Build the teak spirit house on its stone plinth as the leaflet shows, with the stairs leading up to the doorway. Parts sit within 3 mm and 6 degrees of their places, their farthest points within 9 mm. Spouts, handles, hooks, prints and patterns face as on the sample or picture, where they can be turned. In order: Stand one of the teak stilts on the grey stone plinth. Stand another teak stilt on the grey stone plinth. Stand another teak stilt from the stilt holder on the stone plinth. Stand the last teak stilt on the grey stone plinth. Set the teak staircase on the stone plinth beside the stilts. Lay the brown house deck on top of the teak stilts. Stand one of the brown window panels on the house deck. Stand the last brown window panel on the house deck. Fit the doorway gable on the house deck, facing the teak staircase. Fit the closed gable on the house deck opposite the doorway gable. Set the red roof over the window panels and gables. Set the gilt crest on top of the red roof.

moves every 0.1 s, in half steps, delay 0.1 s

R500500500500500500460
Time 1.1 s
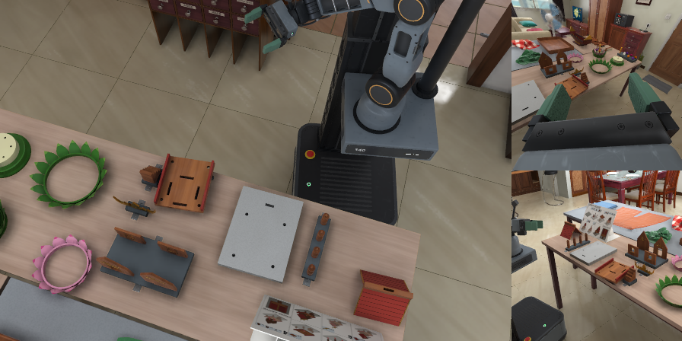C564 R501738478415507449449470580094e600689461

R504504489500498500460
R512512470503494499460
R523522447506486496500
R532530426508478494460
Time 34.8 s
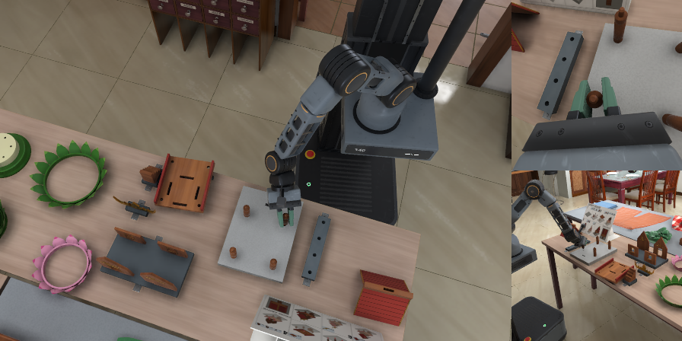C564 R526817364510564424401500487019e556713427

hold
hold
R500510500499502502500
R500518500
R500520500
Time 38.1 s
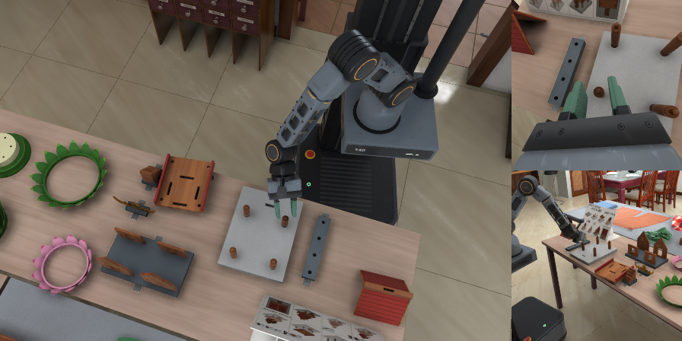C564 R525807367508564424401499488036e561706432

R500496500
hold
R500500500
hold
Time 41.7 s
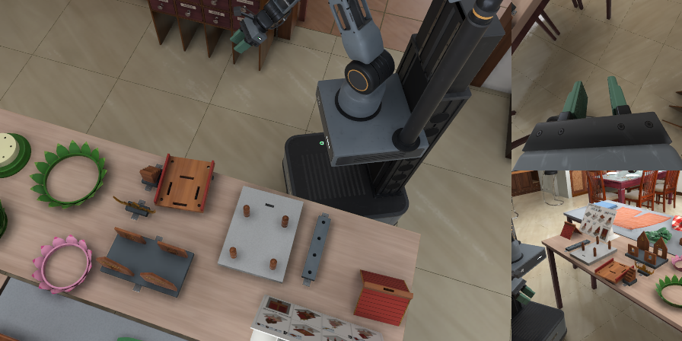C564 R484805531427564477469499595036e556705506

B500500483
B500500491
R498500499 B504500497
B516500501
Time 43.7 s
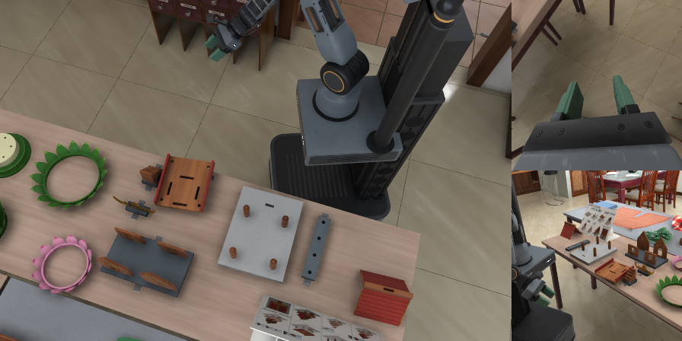C564 R460804517428564473464499593054e535704501

R456494400500478500500
R456494402500476500500
R456494400500476500500
R457496398500476500500
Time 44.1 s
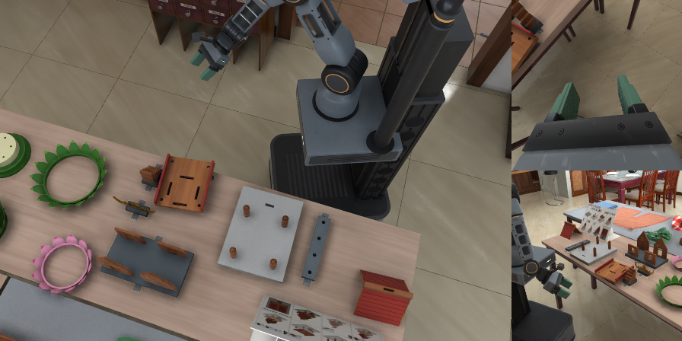C564 R450803492435564460447499585063e528704491

R456496400500474500500
R456496400498472499500
R456496400497472501500
R458496403499474502500
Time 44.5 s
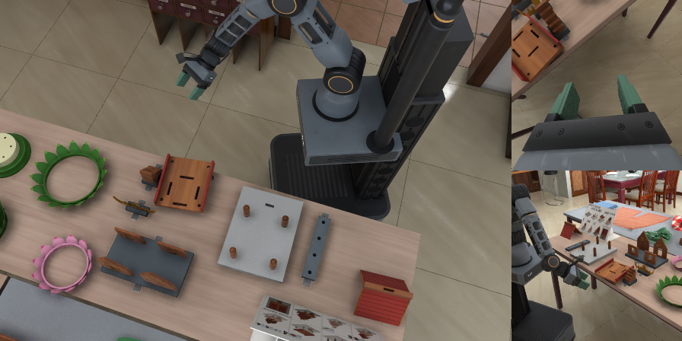C564 R441802470444564448431499573063e522706483

R458496403500474500500
R458496401500474500500
R458496401500474500500
R458496401500474500500
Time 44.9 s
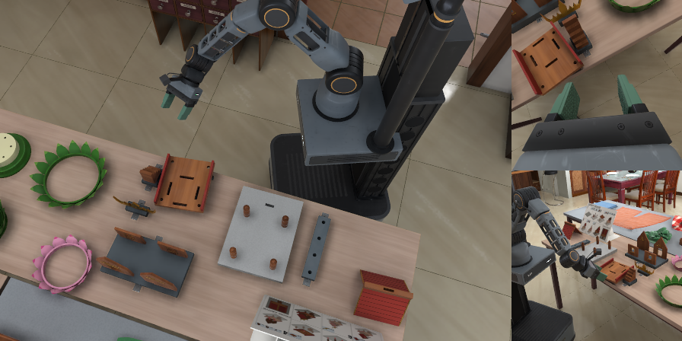C564 R432801448455564438418499558063e515711475

R456496402498476499500
R457498405498478499500
R457502405500478500500
R458506403499480502500
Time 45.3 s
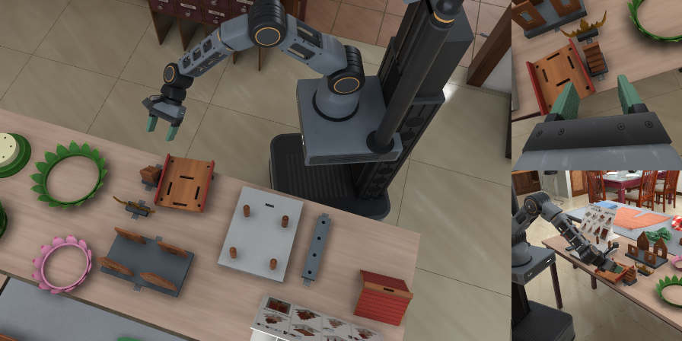C564 R423801427467565431409499542063e508720467

R460514408499482502500
R464524420500484500500
R474532447500490500500
R486534474
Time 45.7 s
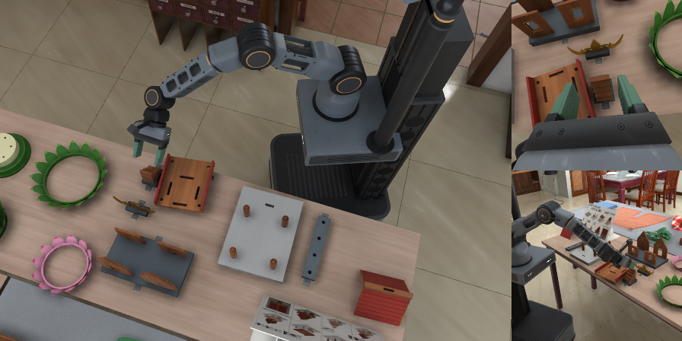C564 R416806409476565428405499532063e501732459

R496520492497498501500
hold
R499500502500500500500
R499500502
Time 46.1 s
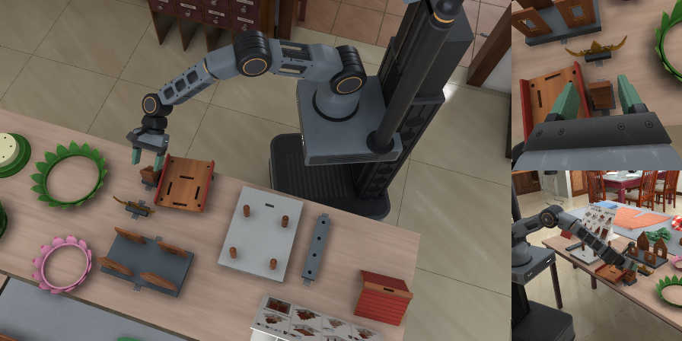C564 R416808408476564427405499531063e500735458

hold
hold
hold
R497512497
R496524492
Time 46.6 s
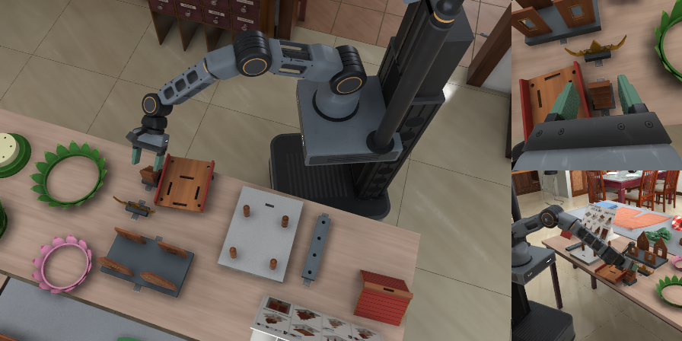C564 R416808408476564427405499531063e500735458

R493534489
R494534487
R496530488
R497524490
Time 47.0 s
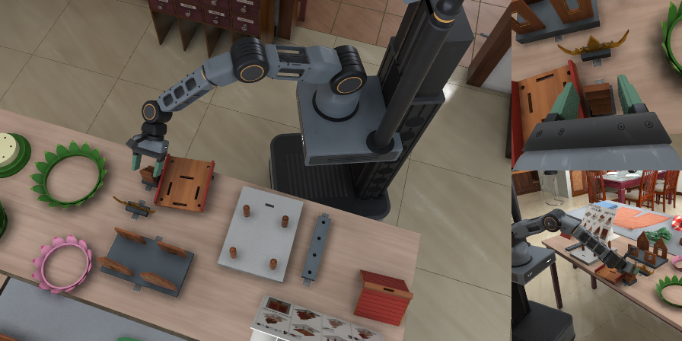C564 R415816405476564427405499531063e497741457

R498512495
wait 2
R502500501500500500460
R500500500500500500460
R500500500500500500460
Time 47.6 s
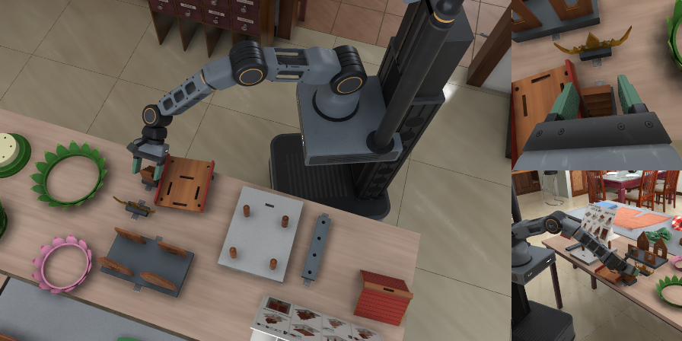C564 R414818405476564427405499531063e497743456

hold
hold
hold
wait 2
R500498500500500500460
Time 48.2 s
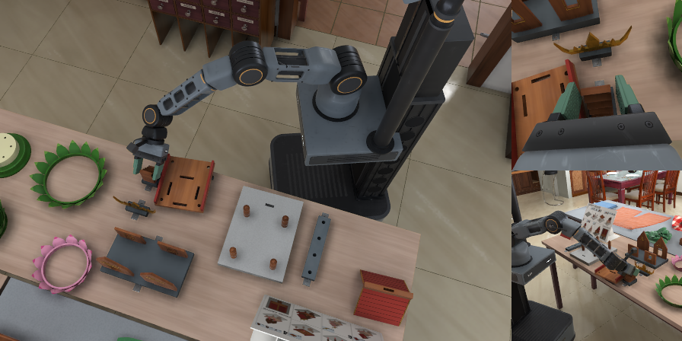C564 R414818405476564427405499531052e497743456

R500498500500500500460
R500500500500500500460
hold
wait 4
R500482500
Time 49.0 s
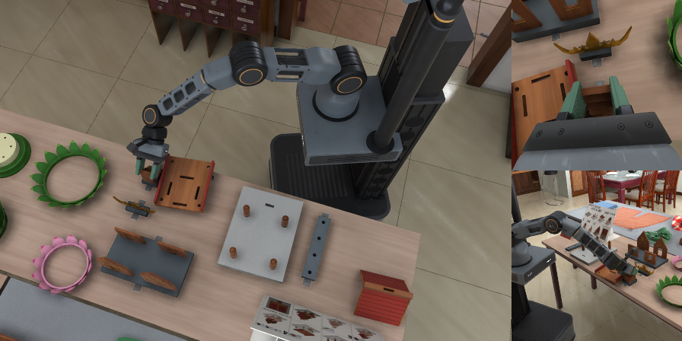C564 R414818405476564427405499531040e497743456

R502464501
R508448501
R522442499
R554446497
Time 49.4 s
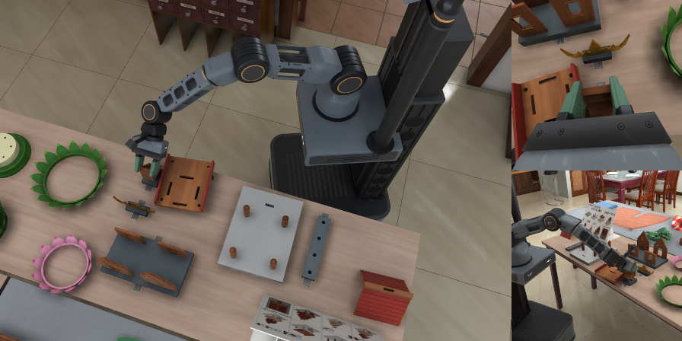C564 R415811405476564427405499531040e499738457

R584456495
R601472495500498500500
R606486492
R610494489
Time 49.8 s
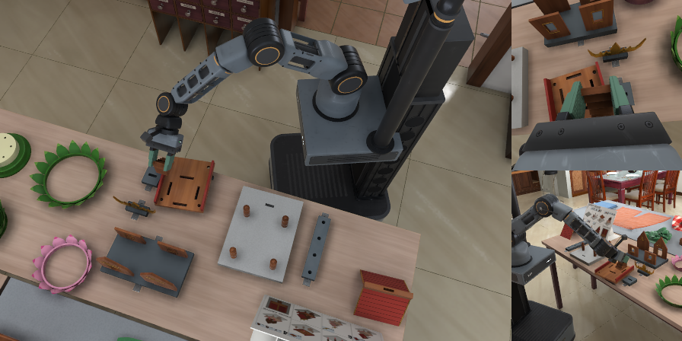C564 R431802404476564427405499531040e509720457

R611496485
R608496482501498498500
R607498478
R607496472500496500500
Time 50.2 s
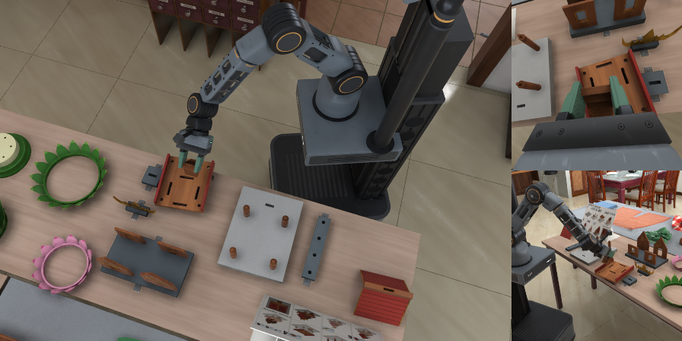C564 R454801402476564427405499530040e521708456

R605496466
R604496462
R602496457
R599496452
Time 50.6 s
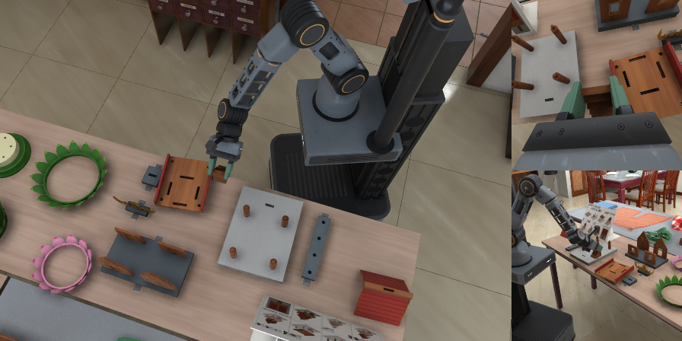C564 R478800396477564427404499529040e533700454

R598498449
R594502448500498500500
R590510449
R577530455
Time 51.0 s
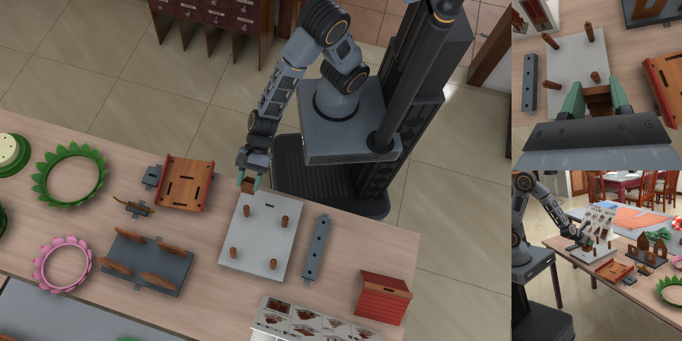C564 R499800386478564427404499528040e544696450

R560550466498498499500
R534554482
R511544493
R500526500
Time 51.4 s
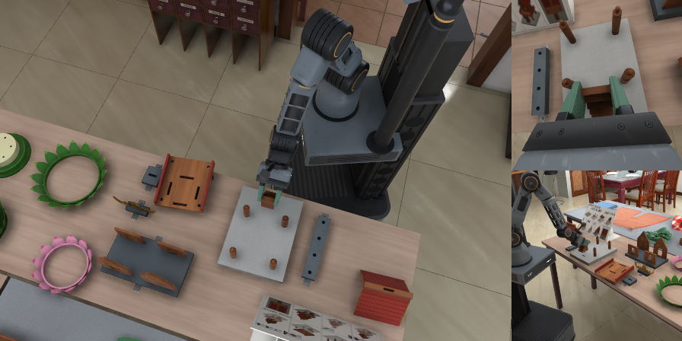C564 R513810378479564426404500527040e543701439

hold
hold
R500498500
R500500500
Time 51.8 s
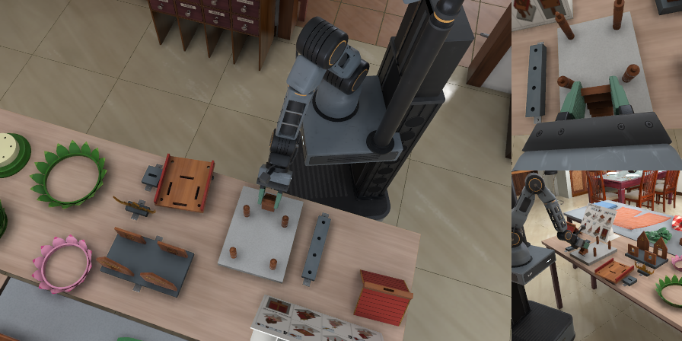C564 R512812378479564426404500527040e542702438

R500508500503500499500
R500516500
R500518500
R500518500
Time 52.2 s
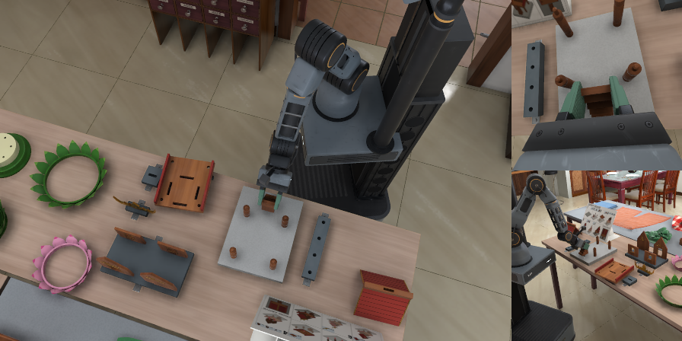C564 R512815378479565427404500527040e541703437

R500518500
R500516500
R500512500
hold
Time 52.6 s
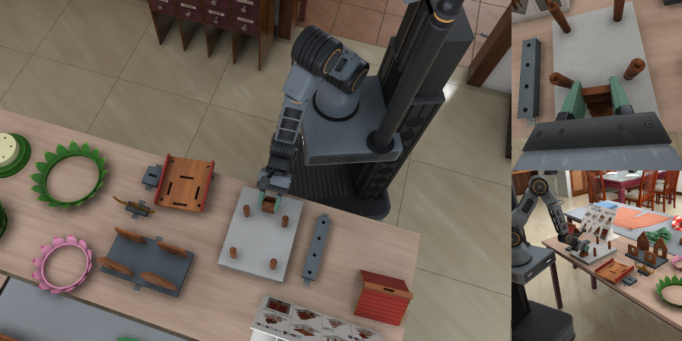C564 R512818378479565427404500527040e539705434

hold
R501512498
R499518497
R499520497
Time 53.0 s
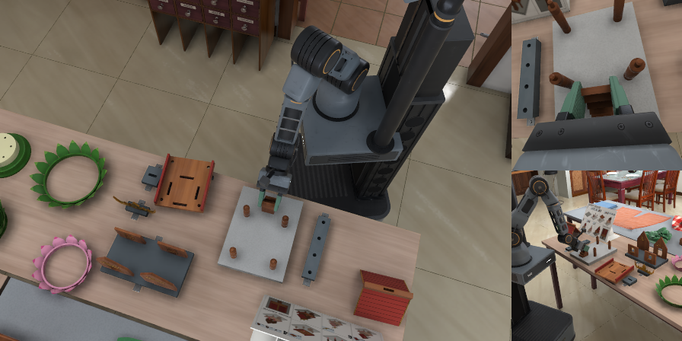C564 R512818378479564426404500527040e538705434

R499518497503500499517
R501512498
R500504500
hold
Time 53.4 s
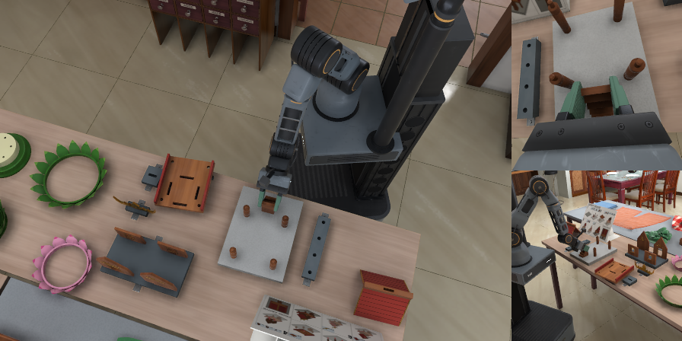C564 R512818378479564426404500527040e538705434

hold
R500498500
hold
hold
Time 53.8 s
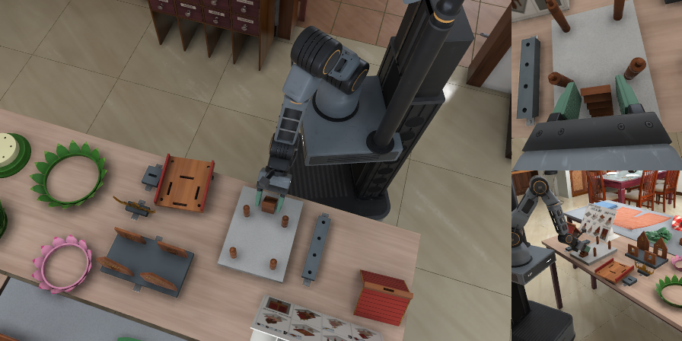C564 R512818378479565427404500527057e538705434

hold
R502482507
R504462514500500500472
R500446519
R489440519500498500500
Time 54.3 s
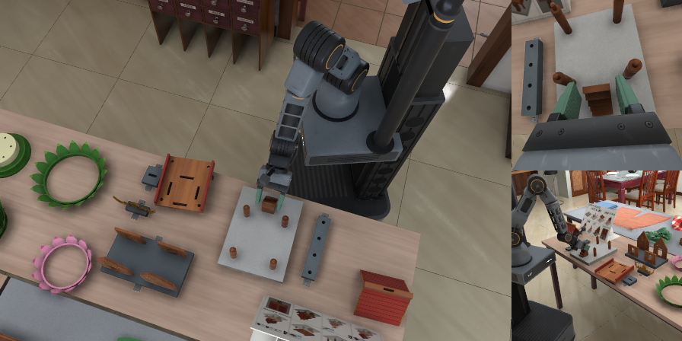C564 R513814380479565427404500527057e541702438

R464452524
R440468528503496499500
R421484532505496498500
R414496536504494499500
